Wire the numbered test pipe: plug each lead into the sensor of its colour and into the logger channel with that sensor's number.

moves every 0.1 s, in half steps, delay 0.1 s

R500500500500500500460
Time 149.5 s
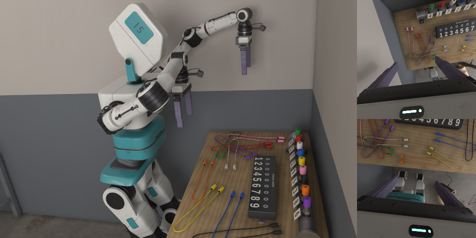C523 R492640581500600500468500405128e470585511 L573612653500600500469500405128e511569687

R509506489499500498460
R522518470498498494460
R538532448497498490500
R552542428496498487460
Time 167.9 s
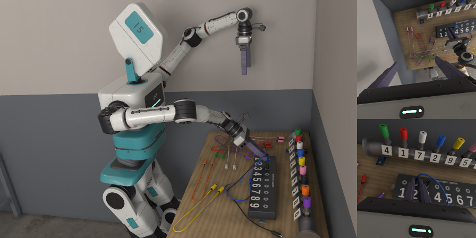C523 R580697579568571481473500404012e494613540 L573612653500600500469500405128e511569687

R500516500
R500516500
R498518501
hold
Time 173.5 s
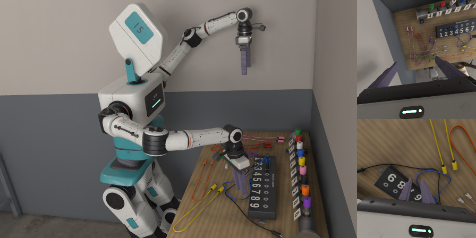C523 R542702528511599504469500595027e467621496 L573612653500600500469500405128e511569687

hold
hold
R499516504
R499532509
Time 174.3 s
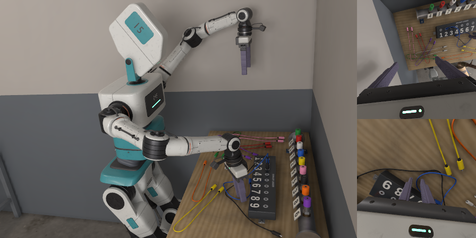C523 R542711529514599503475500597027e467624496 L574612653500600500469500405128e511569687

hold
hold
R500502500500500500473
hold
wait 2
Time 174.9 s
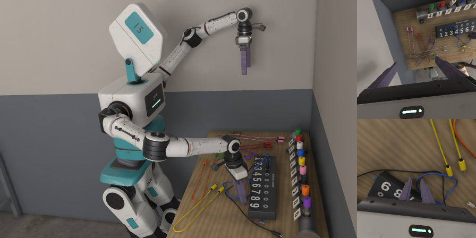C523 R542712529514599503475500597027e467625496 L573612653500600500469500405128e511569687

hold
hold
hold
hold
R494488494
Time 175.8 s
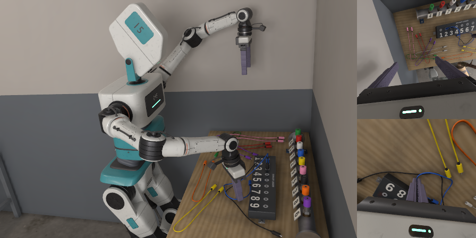C523 R539709526514599503475500597003e463623493 L573612653500600500469500405128e511569687

R457498459
R457506457
R460512460
R472518473
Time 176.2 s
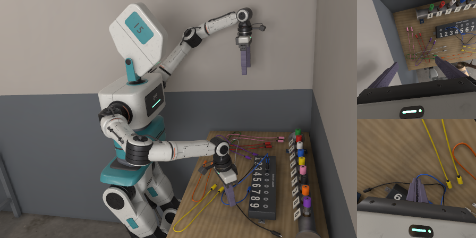C523 R529708517514599503475500597003e453623487 L573612653500600500469500405128e511569687

R485522486
R494516494
hold
hold
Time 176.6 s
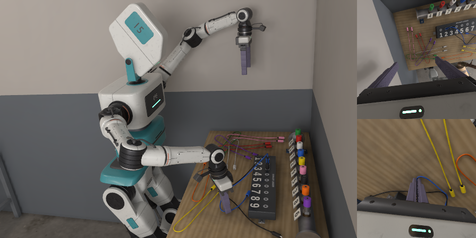C523 R525712513514599503475500597003e449624485 L574612653500600500469500405128e511569687

hold
R500500500500500500524
hold
hold
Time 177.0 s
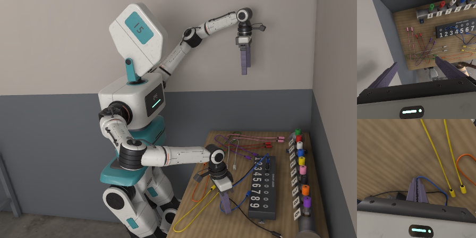C523 R525712513514599503475500597003e449624485 L574612653500600500469500405128e511569687

hold
hold
hold
hold
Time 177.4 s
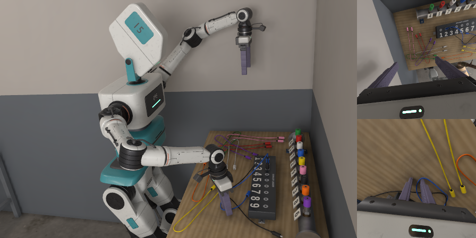C523 R525712513514599503475500597027e449624485 L573612653500600500469500405128e511569687

hold
R500486500
R500472500
R500464500
R500464500e497482497
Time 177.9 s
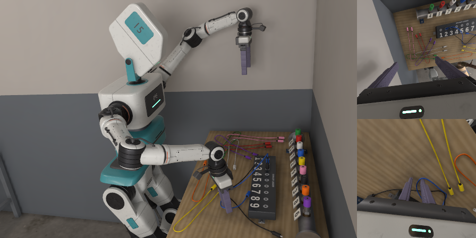C523 R525708513514599503475500597027e448623485 L573612653500600500469500405128e511569687

R500476500e501484502
hold
hold
hold
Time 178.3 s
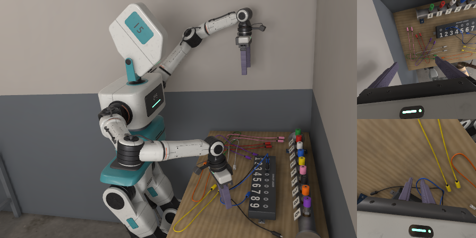C523 R525704513514599503475500597027e448620485 L574612653500600500469500405128e511569687

R500484500
R503470501502498499500
R508466504501490497500
R511470509502480493500
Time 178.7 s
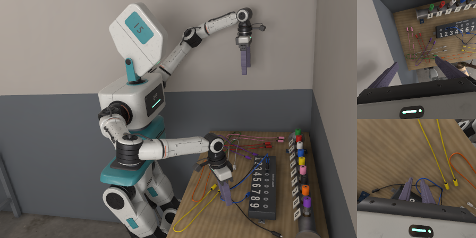C523 R526700513514599504474500596027e447619484 L573612653500600500469500405128e511569687

R523472518503466491500
R533476525506456487500
R540488533510448486500
R544500538510442486500
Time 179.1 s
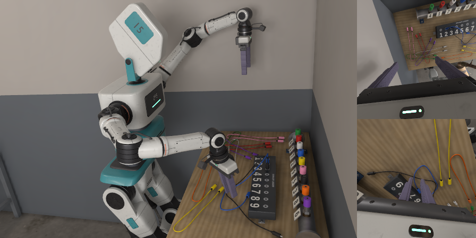C523 R531694517520597512448500585027e447618484 L573612653500600500469500405128e511569687

R546510538512440486500
R541516537515444487500
R531524530513450489500
R520530523511454490500
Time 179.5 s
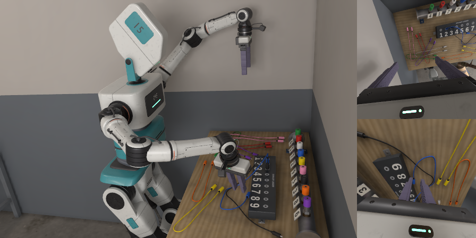C523 R541697526520593531417499556027e454623487 L574612653500600500469500405128e511569687

R511532513510464492500
R504530507507474496500
R501518502503486497500
hold
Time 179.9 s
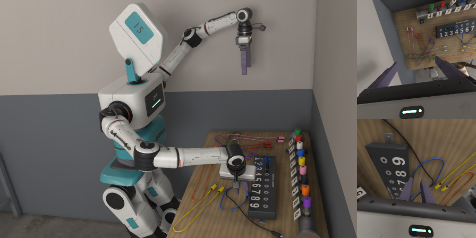C523 R543703528514590541406500534027e459630491 L574612653500600500469500405128e511569687

hold
R500500500
R500504500
R500518500
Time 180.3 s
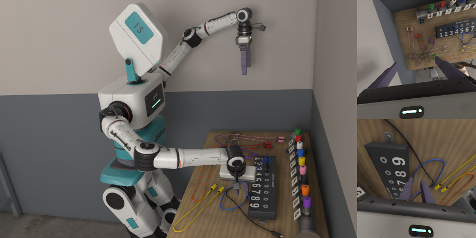C523 R543704528515590541406500533027e459630491 L573612653500600500469500405128e511569687

R500532500
R500532500
R500526500
R500518500
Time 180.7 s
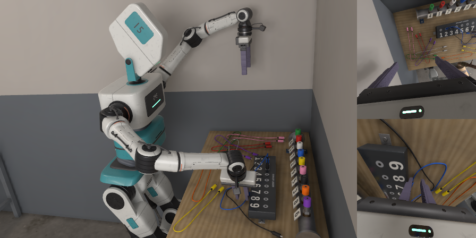C523 R543709528515590541406500533027e460633492 L574612653500600500469500405128e511569687

R500512500
hold
hold
R500502500500500500473
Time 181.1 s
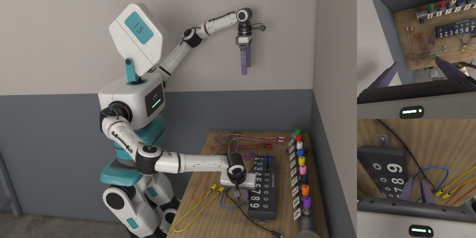C523 R543711528515590541406500533027e460634492 L573612653500600500469500405128e511569687

hold
hold
hold
hold
hold
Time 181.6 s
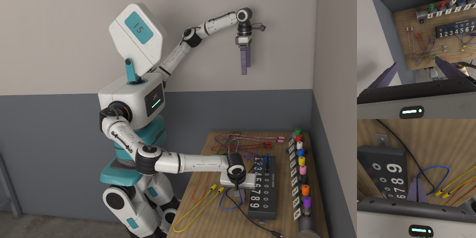C523 R542711528515590541406500533003e460634492 L573612653500600500469500405128e511569687

hold
hold
R495494504e496488495
R486486509
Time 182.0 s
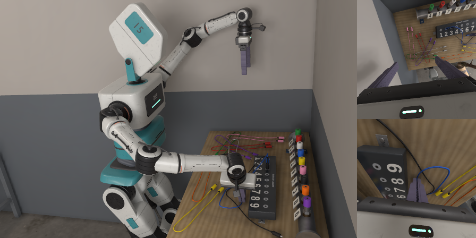C523 R542711528515590541406500533003e460634492 L573612653500600500469500405128e511569687

R482492510
R482506510
R490508508
hold
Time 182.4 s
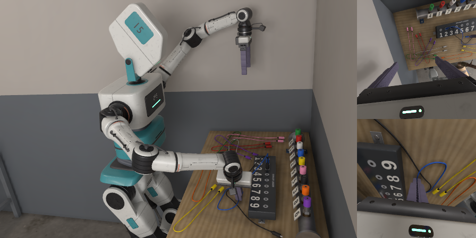C523 R539711530515590541406501533003e457632490 L573612653500600500469500405128e511569687

hold
R500502500501500502525
hold
R500500500500500500500
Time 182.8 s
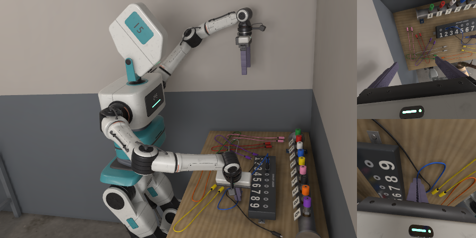C523 R539711531515590541406500533003e457632490 L573612653500600500469500405128e511569687

hold
hold
hold
R500486500
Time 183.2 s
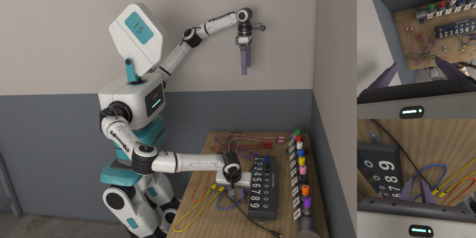C523 R539711531514590541406500533028e457633490 L573612653500600500469500405128e511569687

R500472500
R500464500
R500464500
R500478500
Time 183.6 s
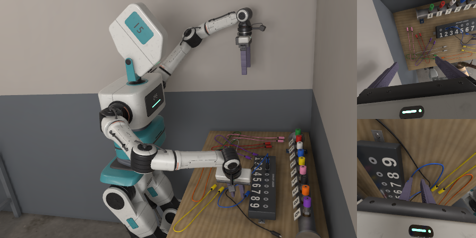C523 R539706530515590541406500533028e456630489 L573612653500600500469500405128e511569687

R500492500
hold
hold
R500482500
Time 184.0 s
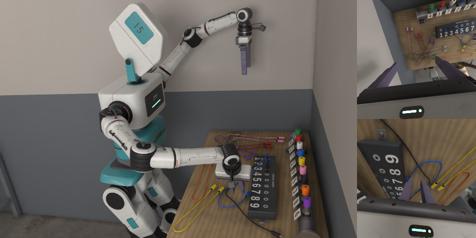C523 R539703530515590541406500533028e456629489 L573612653500600500469500405128e511569687

R502468499500502500500
R512478498500510500500
R518500496500518500500
R520520496500522500500
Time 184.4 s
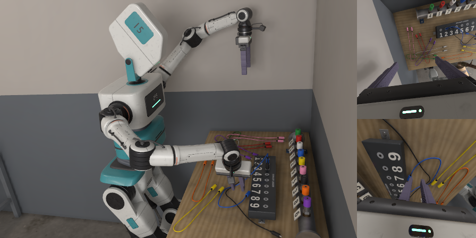C523 R540699530516590541407500536028e456627489 L573612653500600500469500405128e511569687

R516532497500522500500
R510524497
hold
hold
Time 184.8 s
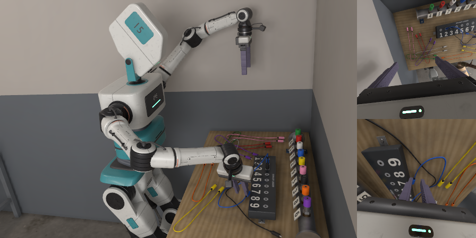C523 R543704530521590538413500549028e456629489 L573612653500600500469500405128e511569687

hold
R500516500500502500500
R500532500
R500534500
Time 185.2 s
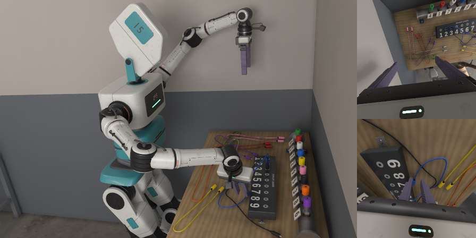C523 R543706530521590538413500549028e456630489 L573612653500600500469500405128e511569687

R500526500
R501518502
R502512499
R500506500
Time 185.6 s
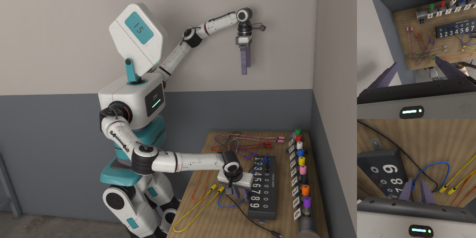C523 R543711530521590538413500549028e457633490 L573612653500600500469500405128e511569687

R500502500
hold
hold
R500502500500500500473
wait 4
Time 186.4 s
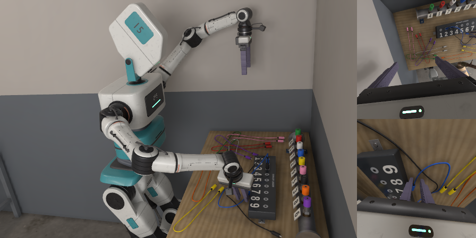C523 R543711530522590538413500549013e457633490 L573612653500600500469500405128e511569687

hold
hold
hold
R492488494
R481476487
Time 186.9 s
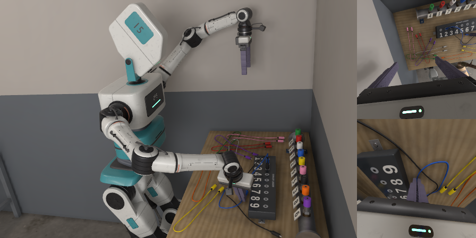C523 R543711530522590538413500549003e457633490 L573612653500600500469500405128e511569687

R466474473500510500500
R452482461500520500500
R445490455500528500500
R443496453503532501500e419480472
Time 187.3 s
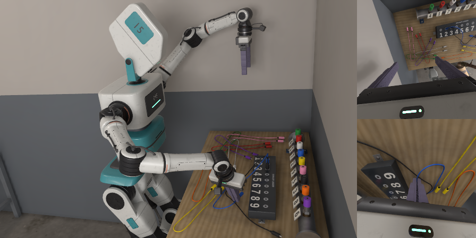C523 R535707523526590535419501558003e447630485 L573612653500600500469500405128e511569687

R442500451503534501500
R445502453500534500500
R450508457498530501500
R457514464501524502500
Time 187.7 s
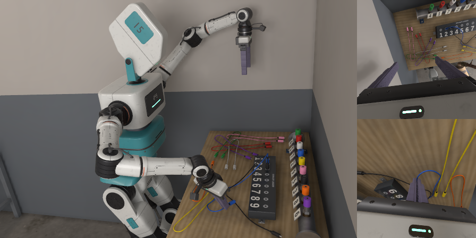C523 R522707512534590528436500577003e430627480 L573612653500600500469500405128e511569687

R469520474501514502500
R483522487
R492516496
hold
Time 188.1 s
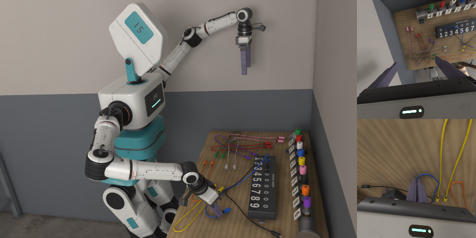C523 R516711508536590525443500582003e422627479 L573612653500600500469500405128e511569687

hold
hold
R502500499500500500524
hold
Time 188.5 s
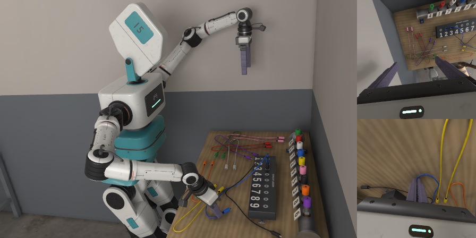C523 R516711508536590525443500582003e422627479 L573612653500600500469500405128e511569687

hold
hold
hold
hold
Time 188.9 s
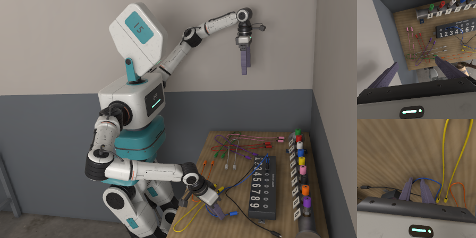C523 R516711507536590525443500582027e422627479 L573612653500600500469500405128e511569687

hold
hold
R500486500
R500472500
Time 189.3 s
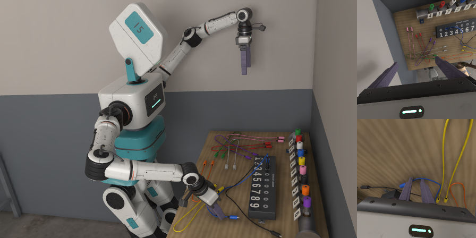C523 R516711507536590525443500582027e422627479 L573612653500600500469500405128e511569687

R500462500
R498464501
R500476500
hold
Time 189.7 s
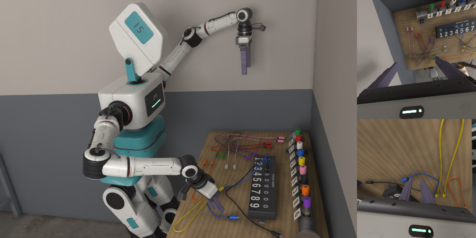C523 R516703507536590525443500582027e420625479 L573612653500600500469500405128e511569687

hold
hold
R500490500
R500478500
R502472499501510497500
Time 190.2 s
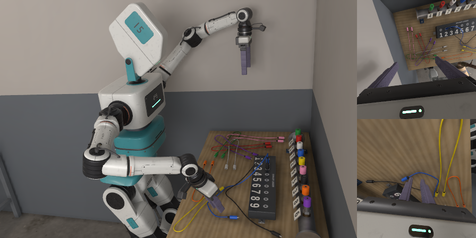C523 R516702508536590525443500582027e420625479 L574612653500600500469500405128e511569687

R508472498503520495500
R513472494502528493500
R517476493504532492500
R521486493504534492500
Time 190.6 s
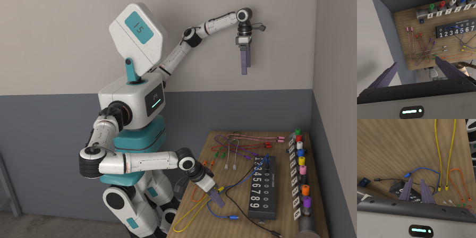C523 R518696507542588521455500589027e417624479 L573612653500600500469500405128e511569687

R527496491502534493500
R527508491502534493500
R527514491502536493500
R524516490501536491500
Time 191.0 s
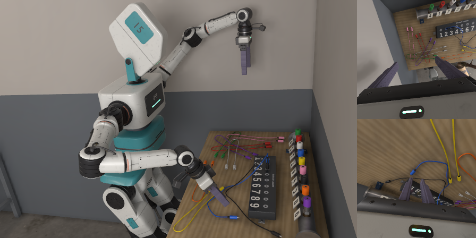C523 R523695505551586511479500598027e417624479 L574612653500600500469500405128e511569687

R522516491501536491500e519502500
R517520493499536492500
R515520493499534492500
R508524493500530494500
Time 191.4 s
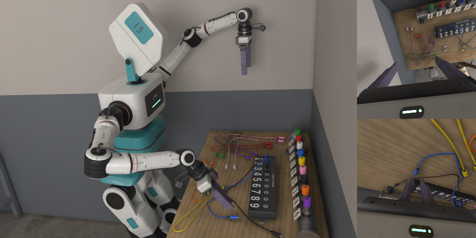C523 R528699503557582496506500600027e422625479 L573612653500600500469500405128e511569687

R504522494500524494500
R503514497499514496500
hold
hold
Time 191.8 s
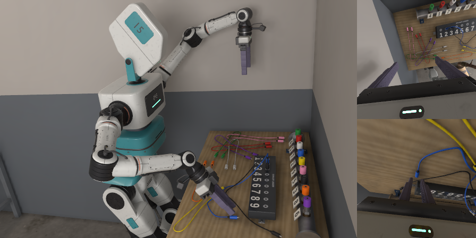C523 R529703502559580486524500597027e425628479 L573612653500600500469500405128e511569687

hold
hold
R499516498
R497534499
R498536501
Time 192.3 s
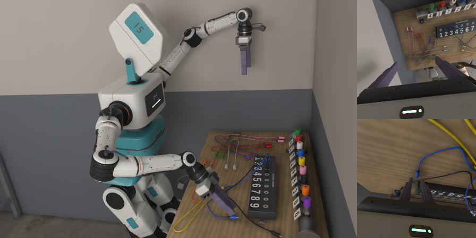C523 R529704502559580486524500597027e426629479 L573612653500600500469500405128e511569687

R501528502
R501518502
R500510500
hold
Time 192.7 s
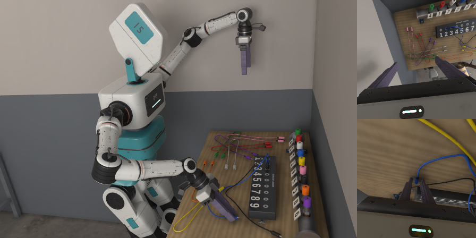C523 R529711502559580486524500597027e427631480 L574612653500600500469500405128e511569687

R500502500
hold
hold
R500502500500500500473
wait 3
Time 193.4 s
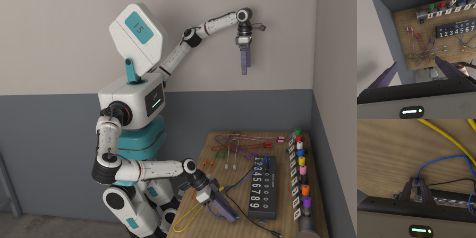C523 R529711502559580486524500597022e427631480 L573612653500600500469500405128e511569687

hold
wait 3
R499486498
R500470500501498502500
R504460505501490504500
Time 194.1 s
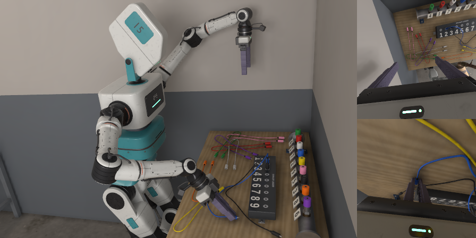C523 R529710502559580486524500597012e426631480 L574612653500600500469500405128e511569687

R507462508501482508500
R510464511502474514500
R512464517502466518500e523472501
R516464522500460519500
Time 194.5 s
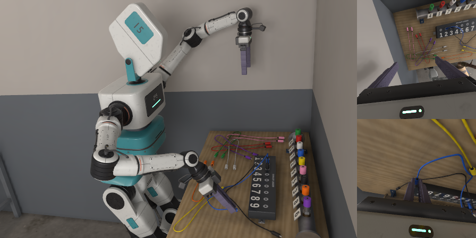C523 R530702504555584494511500599012e426627479 L573612653500600500469500405128e511569687

R521464527499456521500
R525466532497452524500
R530466534493448525500
R533466538490446526500
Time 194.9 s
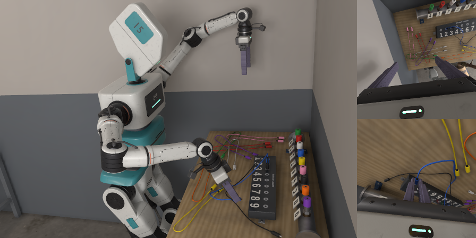C523 R535694509540591509479500598012e437622481 L573612653500600500469500405128e511569687

R533468538487446525500
R535470535486446521500
R536474533483446520500
R538476532479446519500
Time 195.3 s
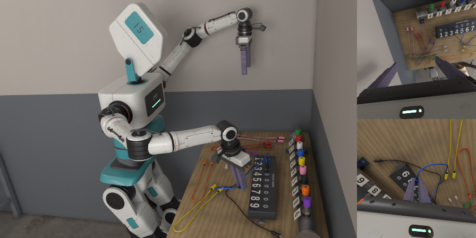C523 R542687517517598512441500581012e458618490 L574612653500600500469500405128e511569687

R542476531478446518500
R543476530476446516500
R543480530475446512500
R547480529473446509500
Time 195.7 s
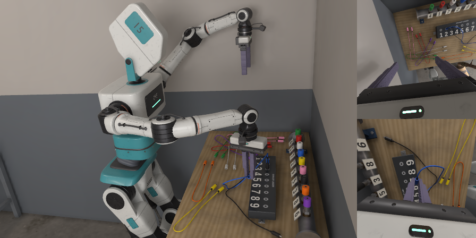C523 R551682524500600500413500550012e478614507 L574612653500600500469500405128e511569687

R549478528473446507500
R550478530472446505500
R552480529471446501500
R554480529472446499500
